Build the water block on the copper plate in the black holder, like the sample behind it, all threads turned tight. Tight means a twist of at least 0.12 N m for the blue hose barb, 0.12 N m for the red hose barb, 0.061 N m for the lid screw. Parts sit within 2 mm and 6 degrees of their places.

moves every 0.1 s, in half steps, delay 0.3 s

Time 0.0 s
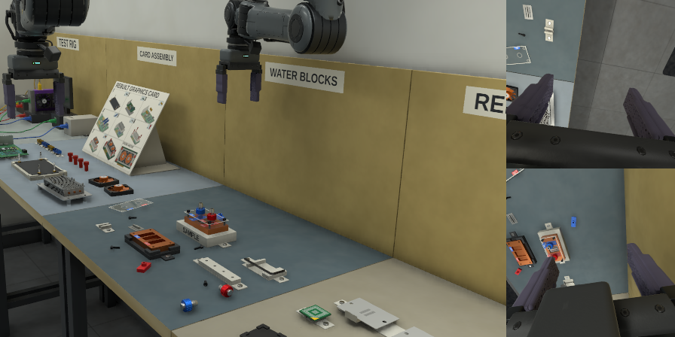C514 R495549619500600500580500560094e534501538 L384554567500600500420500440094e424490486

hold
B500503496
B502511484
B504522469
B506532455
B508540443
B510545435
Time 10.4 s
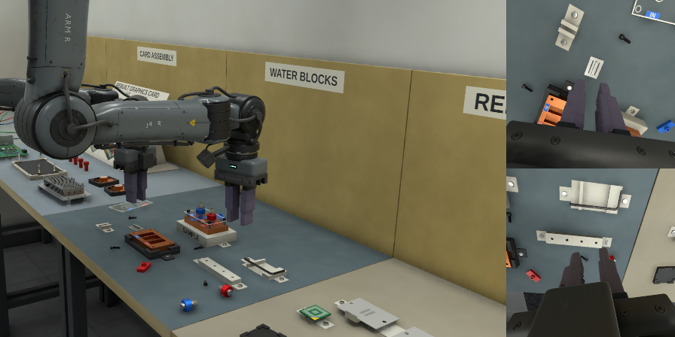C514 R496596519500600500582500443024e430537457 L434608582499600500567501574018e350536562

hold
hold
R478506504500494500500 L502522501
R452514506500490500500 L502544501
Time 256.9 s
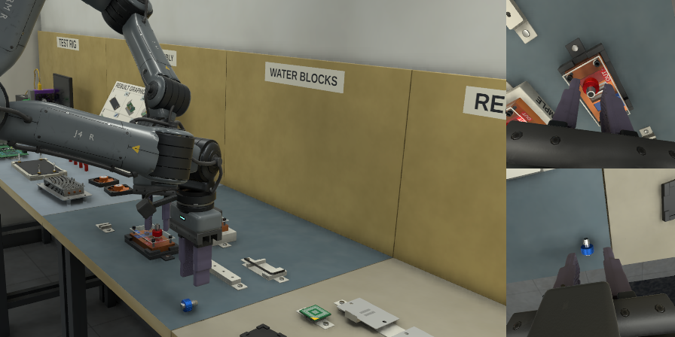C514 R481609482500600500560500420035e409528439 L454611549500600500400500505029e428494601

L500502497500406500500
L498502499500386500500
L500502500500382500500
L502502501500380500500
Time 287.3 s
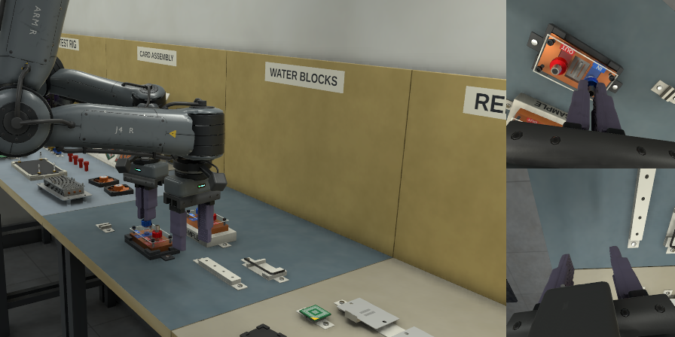C514 R478599498500600500570500571051e419534449 L446609559500600499416501555010e377532591

L500508500
L500508500
L500508500
L500500500
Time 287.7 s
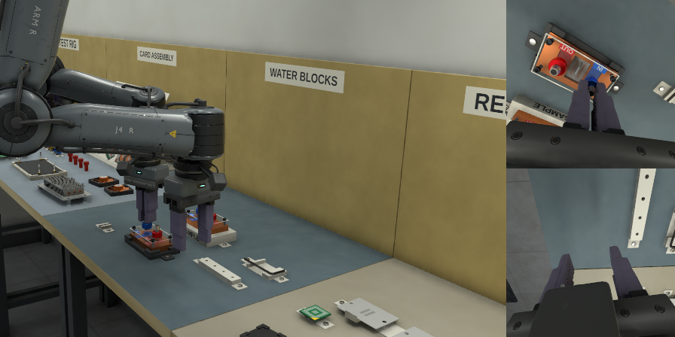C514 R478599498500600500570500571051e419534449 L446611559500600499416500555010e377532592

hold
hold
hold
hold
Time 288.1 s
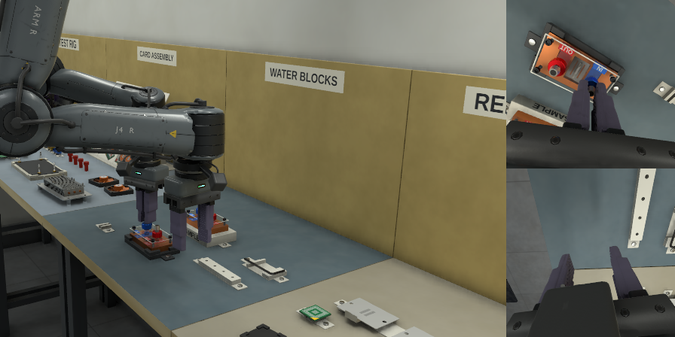C514 R478600498500600500570500571051e420534449 L446611559500600499416501555010e377532592

hold
L500502500500548500500
L501504498500598500500
L501504498501616498500
L500504497501616498500
L501504496500618500500e542468540
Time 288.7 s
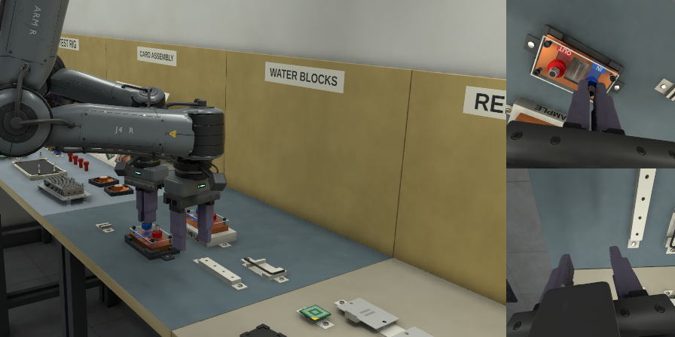C514 R478599498500600500570500571051e420534449 L446611559500600499432501574010e381530596

L501504496500618500500
L503504497500618500500
L501504498501618498500
L501504498500618497500e538464526
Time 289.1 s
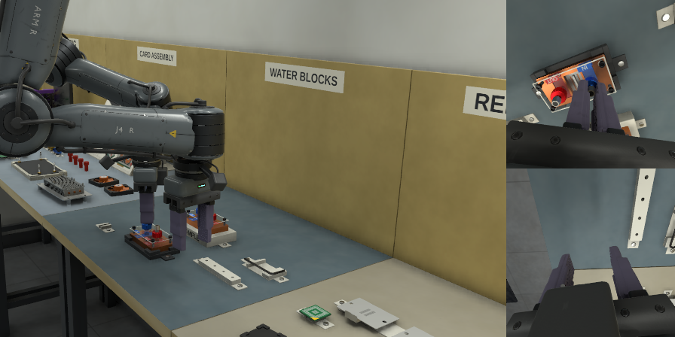C514 R478599498500600500570500571051e420534448 L446611558500600499514501599010e389523604

L500504497501618498500
L498504499501618498500
L498504499500618500500
L498504499500618500500
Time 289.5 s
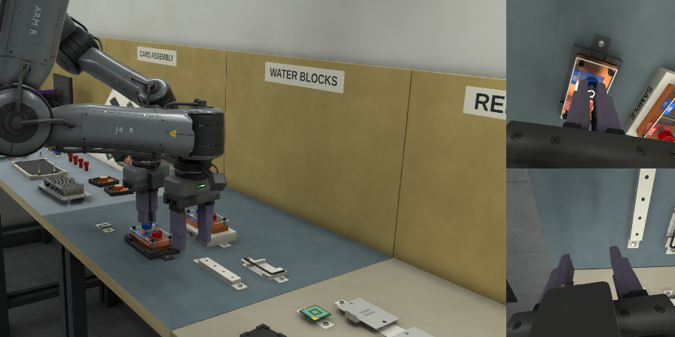C514 R478599498500600500570500571051e420534448 L446611558500600499586500551010e398516610

L498504499501618498500
L500504500500618497500e543460509
L500504500498618499500
L500504500500618500500
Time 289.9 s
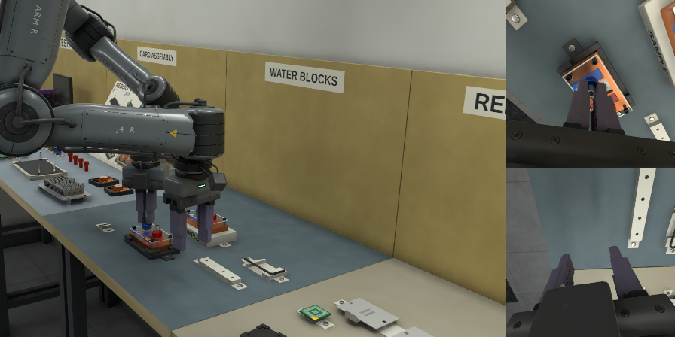C514 R478599498500600500570500571051e420534448 L446611558500600500594500466010e406509612

L500504500501618498500
L500504500501616498500
L502504501501618498500
L502504501501618498500
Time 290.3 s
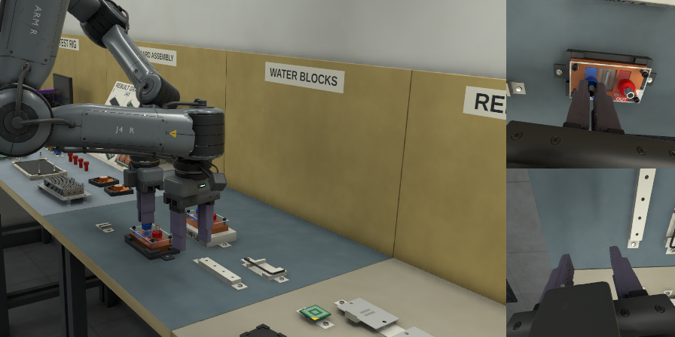C514 R478599498500600500570500571051e420534448 L445611558500600499533499405010e415500613

L502504501501618498500e530472487
L502504501500618500500e514488493
L502504501500616500500e498504499
L503504500501602498500e485518505
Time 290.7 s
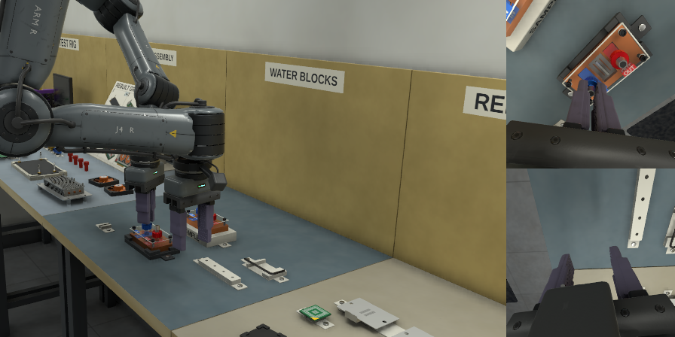C514 R478599498500600500570500571051e420534448 L446611559500600500448500415010e423492611

L503504500501584498500e485516505
L503502500498560499500
L501502498500540500519
L500502500501522498500
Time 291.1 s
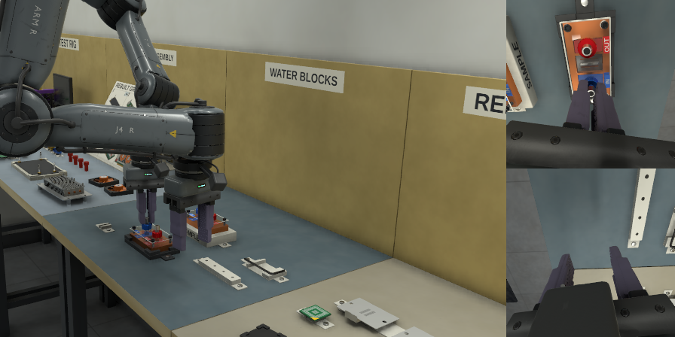C514 R478600498500600500570500571051e419535449 L446611559500600500402500479010e422494611

hold
hold
hold
L501502498
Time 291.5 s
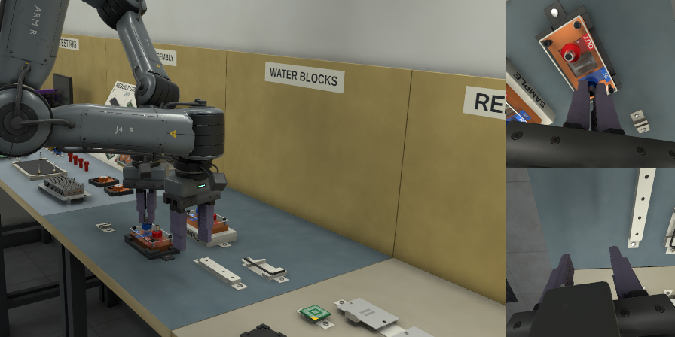C514 R478599498500600500570500571051e420534449 L446611559500600500400500505010e423492611

L503500497500492500500
L501500496500450500500
L500502497500406500500
L498502499499386502500
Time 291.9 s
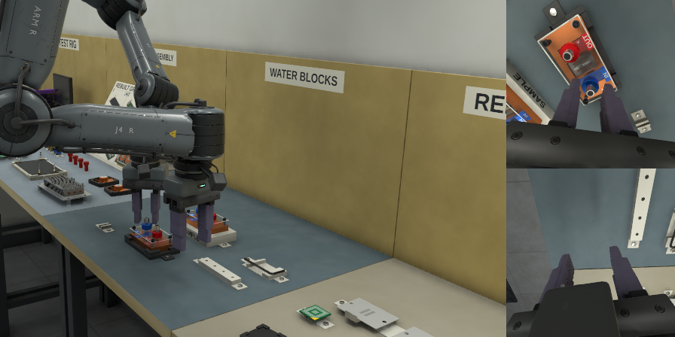C514 R478599498500600500570500571051e419534449 L446612559500600500400500504029e423493610

L498502499500382500500
L500502500500380500500
L500502500500380500500
L500502500500382500500
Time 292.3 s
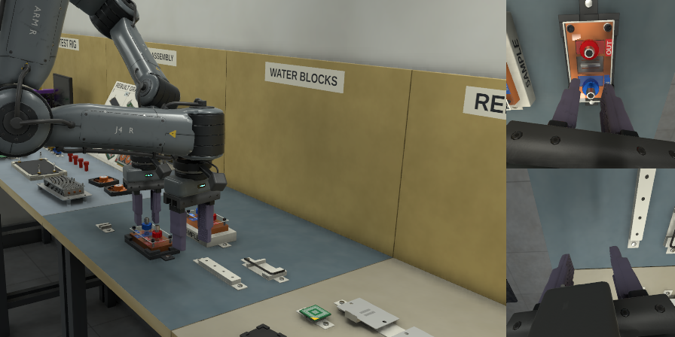C514 R478599498500600500570500571051e419534449 L446612558500600499420500439029e414501612

L500502500500382500500
L500504500500382500500
L500502500500382500500
L500502500500382500500
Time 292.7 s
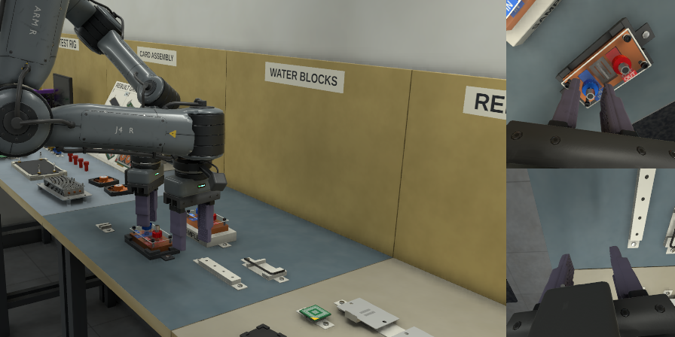C514 R478599498500600500570500571051e419534449 L446612558500600499498499400029e405510612

L500502500500382500500
L500502500500382500500
L500502500500382500500
L500502500500382500500
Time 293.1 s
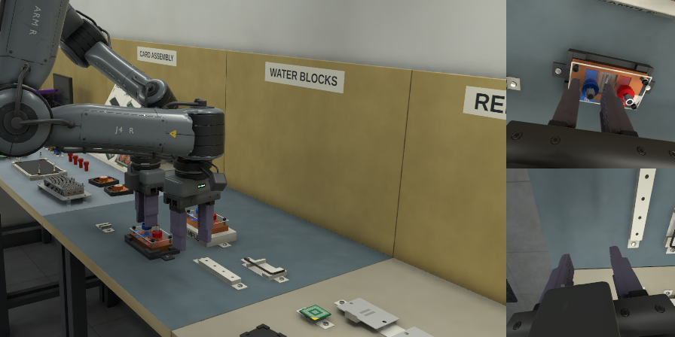C514 R478599498500600500570500571051e419534449 L446612558500600499577499437029e396518609

L500502500500382500500
L500502500499382502500
L500502500499382502500
L501502498500382500500
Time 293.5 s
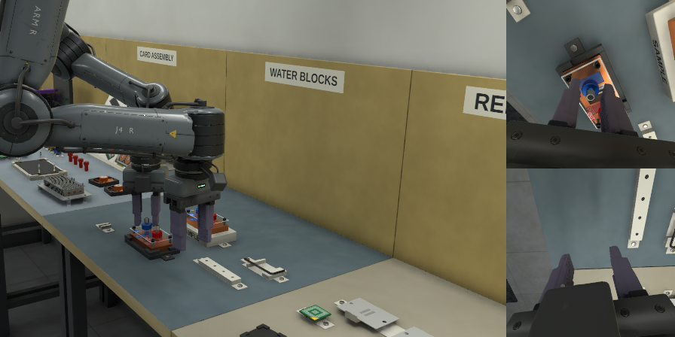C514 R478599498500600500570500571051e419534449 L446613558501600500598500521029e387525603

L500502497500382500471
L500502497500382500500
L500502500502390501500
L500500500500432500500
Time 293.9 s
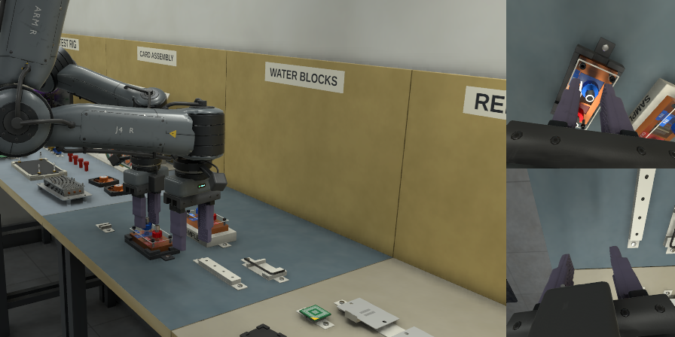C514 R478599498500600500570500571051e419534449 L446613558500600499544501590029e378532593

L500500500500476500500
hold
hold
hold
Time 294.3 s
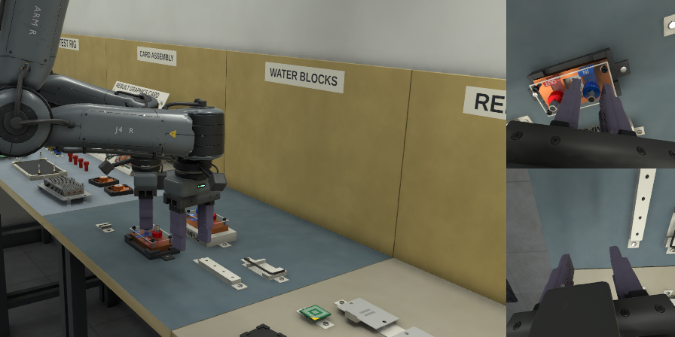C514 R478600498500600500570500571051e419534449 L446614558500600499482501598021e372535585

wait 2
L503500500501548498500
L503500500501592498500
L503500500500608500500
L503500500500610500500
